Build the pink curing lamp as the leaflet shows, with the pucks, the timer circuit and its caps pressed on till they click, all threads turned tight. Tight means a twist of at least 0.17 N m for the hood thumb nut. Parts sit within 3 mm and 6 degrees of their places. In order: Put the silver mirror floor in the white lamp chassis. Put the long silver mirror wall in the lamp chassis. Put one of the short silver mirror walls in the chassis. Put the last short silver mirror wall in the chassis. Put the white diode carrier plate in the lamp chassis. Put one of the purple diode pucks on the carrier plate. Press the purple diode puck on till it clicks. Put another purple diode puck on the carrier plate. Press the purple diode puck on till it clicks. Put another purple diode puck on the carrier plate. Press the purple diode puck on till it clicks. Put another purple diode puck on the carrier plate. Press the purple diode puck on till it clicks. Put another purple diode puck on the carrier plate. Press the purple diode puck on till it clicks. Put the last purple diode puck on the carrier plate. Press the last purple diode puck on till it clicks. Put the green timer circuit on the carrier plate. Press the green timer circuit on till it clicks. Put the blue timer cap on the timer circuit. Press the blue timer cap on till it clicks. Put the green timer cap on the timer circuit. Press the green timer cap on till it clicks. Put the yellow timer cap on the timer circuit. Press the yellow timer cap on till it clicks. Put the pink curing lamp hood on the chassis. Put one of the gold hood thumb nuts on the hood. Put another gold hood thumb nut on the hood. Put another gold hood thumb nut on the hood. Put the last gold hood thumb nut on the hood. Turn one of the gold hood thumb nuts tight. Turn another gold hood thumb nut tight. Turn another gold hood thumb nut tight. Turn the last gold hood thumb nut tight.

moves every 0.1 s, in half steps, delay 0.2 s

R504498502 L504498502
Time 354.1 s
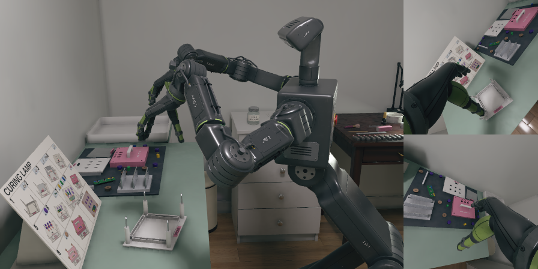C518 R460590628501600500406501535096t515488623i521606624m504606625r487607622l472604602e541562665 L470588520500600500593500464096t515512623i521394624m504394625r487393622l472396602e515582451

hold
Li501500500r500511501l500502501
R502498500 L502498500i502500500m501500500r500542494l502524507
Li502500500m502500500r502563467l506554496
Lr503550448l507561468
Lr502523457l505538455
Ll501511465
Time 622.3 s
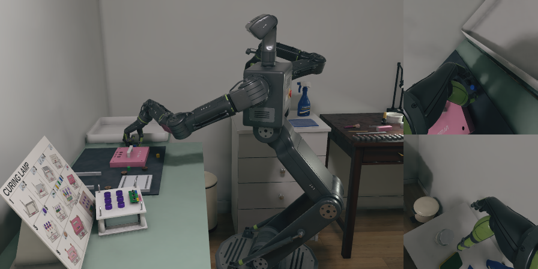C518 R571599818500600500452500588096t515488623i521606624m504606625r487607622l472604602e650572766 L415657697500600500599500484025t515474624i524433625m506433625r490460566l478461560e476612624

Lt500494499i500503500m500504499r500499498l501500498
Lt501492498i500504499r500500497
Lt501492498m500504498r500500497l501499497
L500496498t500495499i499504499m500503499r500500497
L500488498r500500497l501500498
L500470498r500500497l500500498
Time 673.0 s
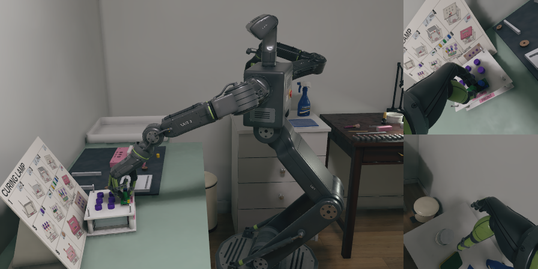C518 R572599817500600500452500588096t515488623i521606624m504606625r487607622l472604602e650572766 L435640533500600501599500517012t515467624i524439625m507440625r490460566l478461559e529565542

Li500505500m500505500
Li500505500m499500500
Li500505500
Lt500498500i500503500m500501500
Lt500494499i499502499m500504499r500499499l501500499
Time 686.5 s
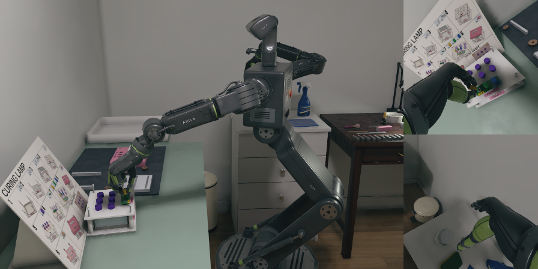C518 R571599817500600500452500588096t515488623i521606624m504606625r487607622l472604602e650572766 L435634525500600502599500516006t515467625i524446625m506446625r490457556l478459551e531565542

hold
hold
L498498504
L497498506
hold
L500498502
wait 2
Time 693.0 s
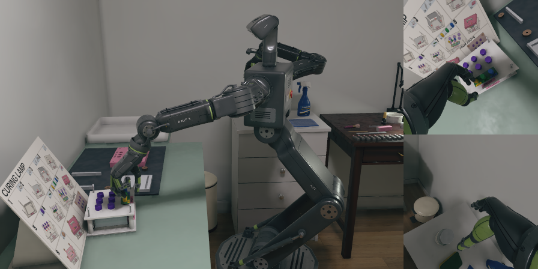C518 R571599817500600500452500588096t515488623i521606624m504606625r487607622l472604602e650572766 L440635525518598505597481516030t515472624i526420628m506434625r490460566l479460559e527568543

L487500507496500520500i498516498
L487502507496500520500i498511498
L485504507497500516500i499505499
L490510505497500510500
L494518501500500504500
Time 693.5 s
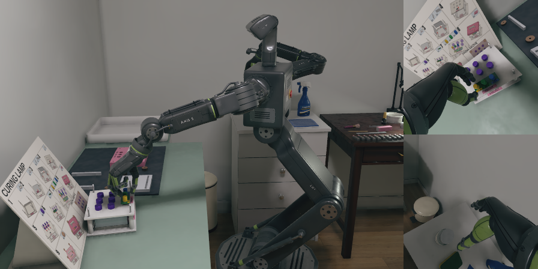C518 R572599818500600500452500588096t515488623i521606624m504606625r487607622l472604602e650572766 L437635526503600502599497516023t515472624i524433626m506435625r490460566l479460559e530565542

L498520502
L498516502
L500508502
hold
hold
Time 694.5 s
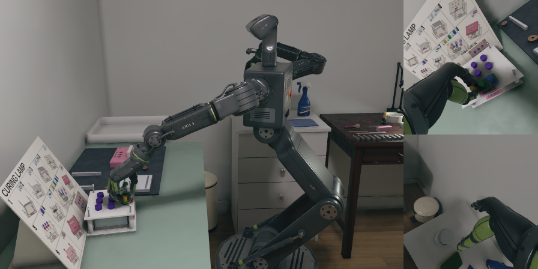C518 R572599817500600500452500588096t515488623i521606624m504606625r487607622l472604602e650572766 L435640527500600501599500516013t515468624i524440625m506440625r490460566l479460559e529566542

Lt500501500i500505500m500505500
Li500506500m500501500
Li500506500
Lt500493499i500501499m500503499r500500499
Lt500492498i499501498m500504498r500500497l500500498
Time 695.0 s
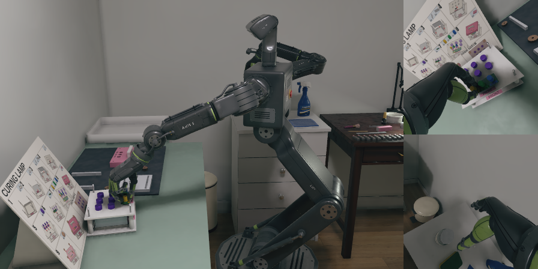C518 R571599817500600500452500588096t515488623i521606624m504606625r487607622l472604602e650572766 L435640527500600501599500516009t515469625i524447626m507443626r490460566l479460559e529566542

hold
L498496500i499502499m499505498r500500497l500500497
L498494500t500494499r500500497
L498494502l501499498
hold
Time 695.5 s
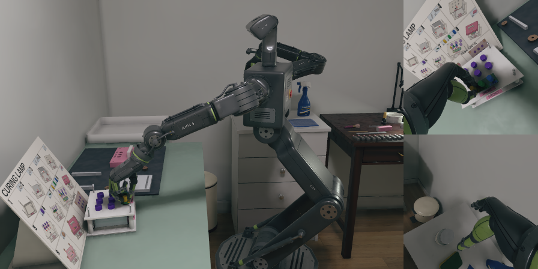C518 R571599817500600500452500588096t515488623i521606624m504606625r487607622l472604602e650572766 L435640526500600501599500516007t515467624i523446625m506444626r490460562l478460556e529566542

Lr500499499l500499499
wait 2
L498500502
L498502502t500495499i500502500m500503499r500499499
Lt500498500i500501500m500501500r500500499
Lt500501500i500499500m500499500r500501500
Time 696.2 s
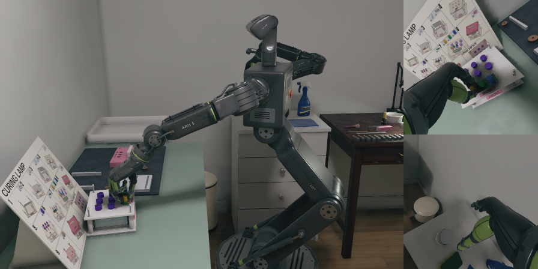C518 R572599817500600500452500588096t515488623i521606624m504606625r487607622l472604602e650572766 L435640526500600501599500516007t515467625i524446625m506444626r490459560l478459555e529566542

Lt500503500i500496500m500497500r500500501
Lt500505500i500494500m500495500
Lt500509499i500488500m500489499r500500502l500501502
Lt500504499m500492499l501502503
Lr500500502
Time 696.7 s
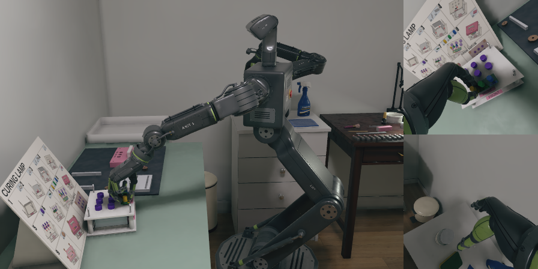C518 R571599817500600500452500588096t515488623i521606624m504606625r487607622l472604602e650572766 L435640526500600501599500517019t515473625i524440625m506438626r490459561l478459555e529566542

Lt500499500r500500502l501501502
Lt500499500r500500502l500500502
L500496502r500500502
L500482502r500500502
L498468502
L498464502
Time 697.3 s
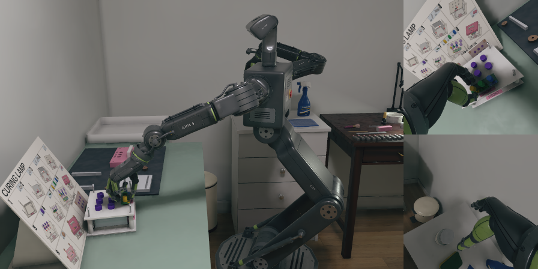C518 R571599817500600500452500588096t515488623i521606624m504606625r487607622l472604602e650572766 L435638526500600501599500517026t515474624i524433625m506433625r490460565l478461559e530565542

L498470502
L498480502
hold
hold
hold
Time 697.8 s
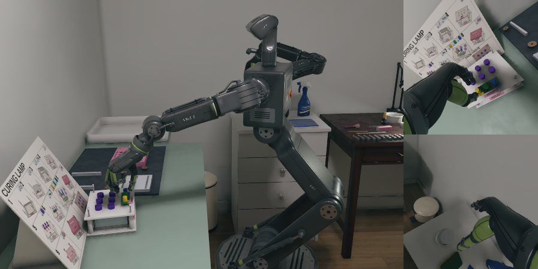C518 R572599817500600500452500588096t515488623i521606624m504606625r487607622l472604602e650572766 L435632526500600501599500516026t515474624i524433625m506433625r490460566l478461559e531564542

B500501498
B498503490
B496505480
L500500500 B494508469
B492511459
B491514450
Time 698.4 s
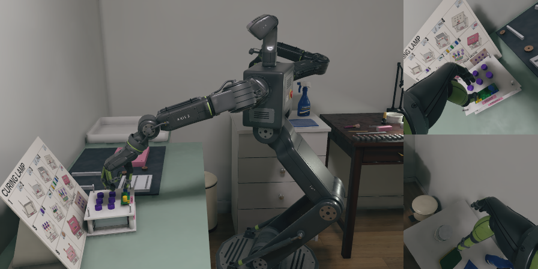C518 R581599815500600500457500590096t515488623i521606624m504606625r487607622l472604602e656572759 L428632532500600501599500511026t515474624i524433625m506433625r490460566l478461559e525564542

B490516442
B489518436
B488520430
B487521426
B486521423
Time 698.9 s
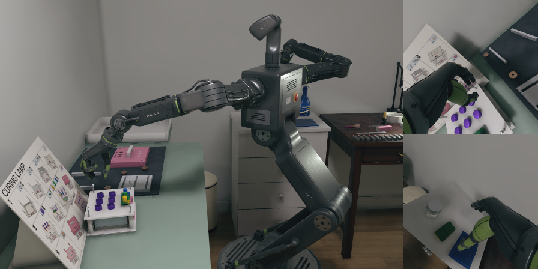C518 R616599799500600500479500598096t515488623i521606624m504606625r487607622l472604602e677572728 L404632558500600501599500488026t515474624i524433625m506433625r490460566l478461559e500564546

B486521422
B487522422
B487522424
B487520428
B488519432
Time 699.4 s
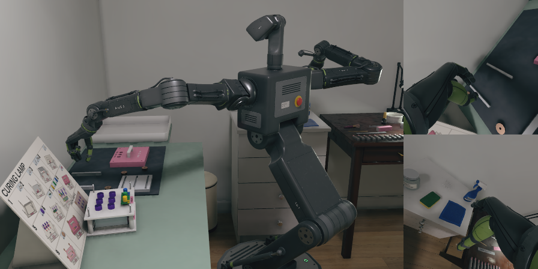C518 R655599768500600500509500600096t515488623i521606624m504606625r487607622l472604602e692572682 L381632600501600501591500459026t515474624i524433625m506433625r490460566l478461559e470564560

B489517438
B490515445
B492513454
B494510463
B495507472
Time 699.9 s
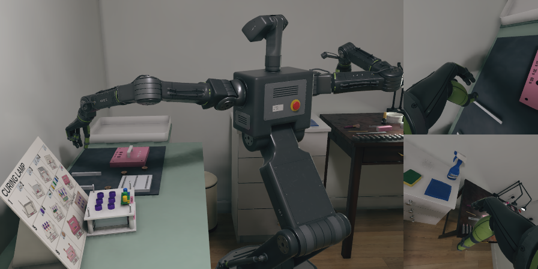C518 R678599736500600501531500595096t515488623i521606624m504606625r487607622l472604602e695572644 L373632635501600501580500440026t515474624i524433625m506433625r490460566l478461559e450564576

B496505483
B498502493
hold
hold
hold
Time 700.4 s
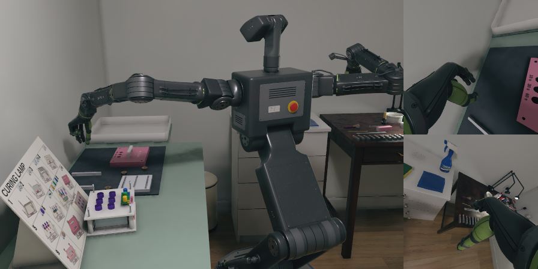C518 R682599728500600501536500593096t515488623i521606624m504606625r487607622l472604602e694572635 L372632644501600501576500435026t515474624i524433625m506433625r490460566l478461559e446564581

hold
hold
hold
hold
hold
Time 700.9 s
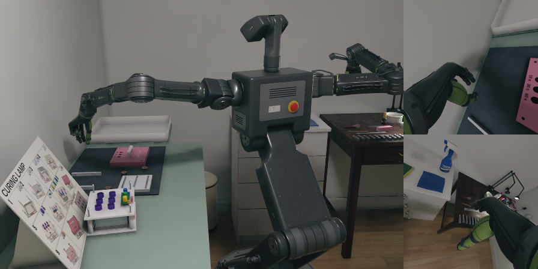C518 R682599728500600500536500593096t515488623i521606624m504606625r487607622l472604602e694572635 L372632644501600501576500435026t515474624i524433625m506433625r490460566l478461559e446564581

L508498505500510500500t500501500i500499500m500499500
L515500507500522500500
L521500510500534500500
L525498512500542500500
L531498513500548500500
L537500513498556500500
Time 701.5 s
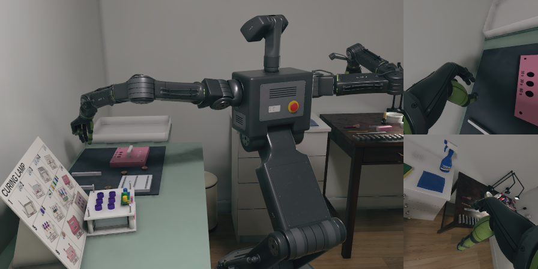C518 R682599728500600500536500593096t515488623i521606624m504606625r487607622l472604602e694572635 L376632645501600501562500422027t515474624i524432625m506432625r490460566l478461559e446566579

L541500516498564500500
L543498518500568500500
L545498518500568500500
L545498518500568500500
L543498516500568500500
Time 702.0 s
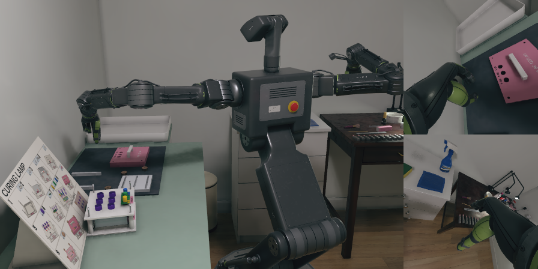C518 R682599728500600500536500593096t515488623i521606624m504606625r487607622l472604602e694572635 L386632649501600500510500400027t515475624i524432625m506432625r490460566l478461559e445571581

L543500516500568500500
L543500516500568500500
L543500518498568500500
L543500518498568500500
L545498518500566500500
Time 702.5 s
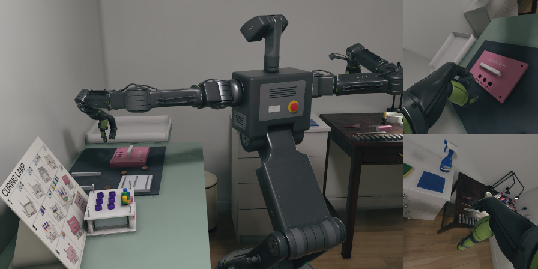C518 R682599728500600500536500593096t515488623i521606624m504606625r487607622l472604602e694572635 L398632652501600501447501415027t515475624i524432625m506432625r490460566l478461559e441577590

L543498516500566500500
L543500516498566500500
L539500515498560500500
L533500513498552500500
L529498511500542498500
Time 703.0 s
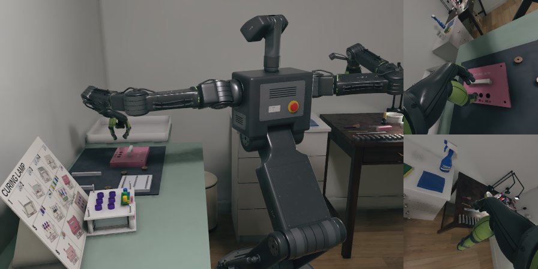C518 R682599728500600500536500593096t515488623i521606624m504606625r487607622l472604602e694572635 L410632656500600500407500463027t515475624i524432625m506432625r490460566l478461559e438581600

L523502510500534498500
L515518507498524500500
L508530505500512500500
L502522500500504500500
L500508500
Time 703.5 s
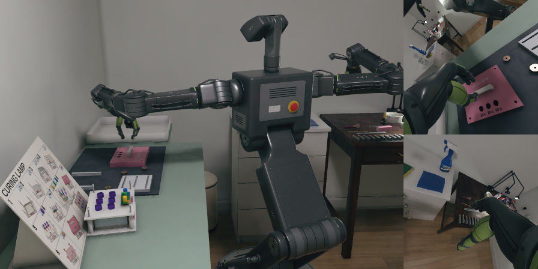C518 R682599728500600500536500593096t515488623i521606624m504606625r487607622l472604602e694572635 L416634658500600500400500495027t515475624i524432625m506432625r490460566l478461559e437584604

hold
hold
hold
L501520508500502500500
L503540512500504500500
L501540510
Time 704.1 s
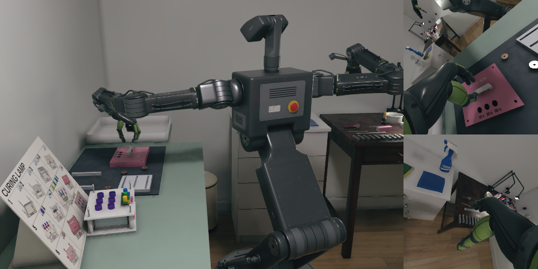C518 R682599728500600500536500593096t515488623i521606624m504606625r487607622l472604602e694572635 L417637658500600500400500496027t515475624i524432625m506432625r490460566l478461559e437584605

L499532506500502500500
L500526504
L500520502
L500510500
hold
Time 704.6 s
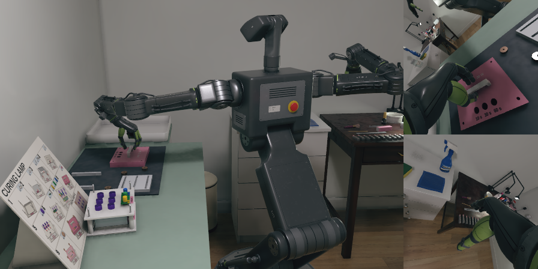C518 R682599728500600500536500593096t515488623i521606624m504606625r487607622l472604602e694572635 L417647660501600500400501499027t515475624i524432625m506432625r490460566l478461559e437587607

hold
Lt500495500i500505500m500505500
hold
L502500502i500505500m500505500
Lt500496500i500505500m500505500
Lt500496500i500505500m500505500
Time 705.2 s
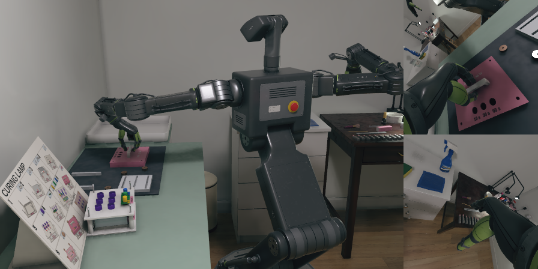C518 R682599728500600500536500593096t515488623i521606624m504606625r487607622l472604602e694572635 L417648660501600501400501499019t515470624i524437625m506436625r490460566l478461559e437587607

Lt500496500i500505500m500505500
Lt500501500i500505500m500505500
Lt500498499i500501499m500501499
Lt501493498i499502498m500502498r500500499l500500499
Lt501490498i499502499r500500497l501500497
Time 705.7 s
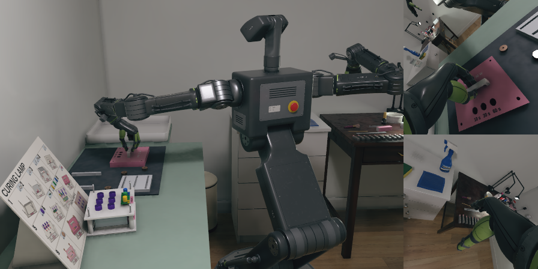C518 R682599728500600500536500593096t515488623i521606624m504606625r487607622l472604602e694572635 L417648660501600501400501499012t515469625i524442626m506442626r490460566l478461559e437587607

L500498502
L500492502t501493498m500503499r500500497
L500484502i499504499r500500497l500500498
L500470500l500500498
L500454500r500500497l500499498
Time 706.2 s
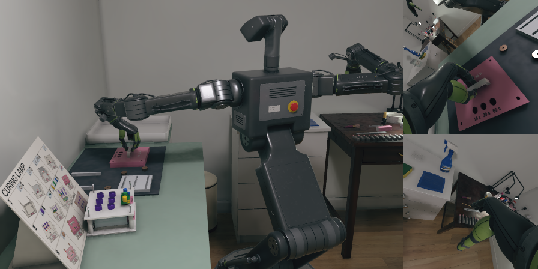C518 R682599728500600500536500593096t515488623i521606624m504606625r487607622l472604602e694572635 L417647660501600500400501499011t515467624i524441626m506441625r490460562l479461556e437587607

L502436500
L502422502
L502420502t500494498r500499498l500499498
L500426500e496480504
L500442500e498474502
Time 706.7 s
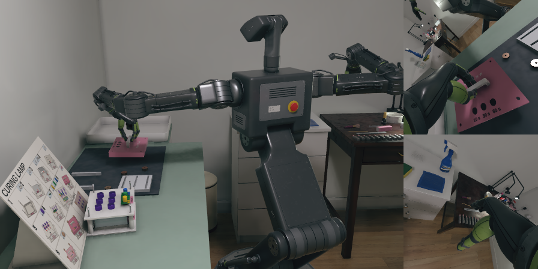C518 R682599728500600500536500593096t515488623i521606624m504606625r487607622l472604602e694572635 L417631660500600501400500499010t515467624i523441626m506441625r490460559l479460554e437584606

Re498494498 L500458502r499498499e498472502
L502478502e498482500
Le498494500
hold
L500496502
